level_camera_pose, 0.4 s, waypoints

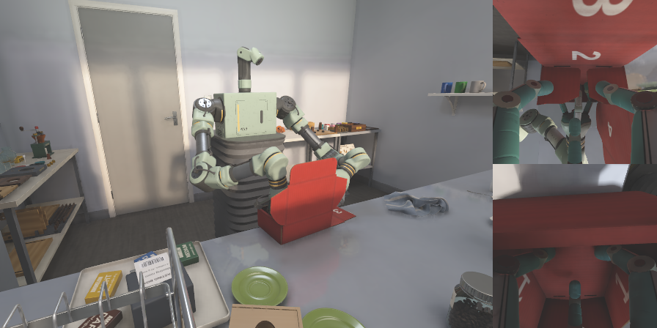R 135 436 772, 23 97 11, 7 -12 99, 60, tips 0 -38 146, 33 19 146, -33 19 147. L 270 393 852, -72 57 -39, 67 41 -62, 65, tips 0 40 147, 35 -21 147, -36 -20 147. Base. Camera 1238, -1 27 96, 100 2 0
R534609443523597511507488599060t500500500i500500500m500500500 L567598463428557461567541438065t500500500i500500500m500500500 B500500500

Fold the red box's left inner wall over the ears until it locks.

R533612443523597511507487599068t500497500i511499502m500499500 L565599479426543449567554449050t500491499i492504498m508505499
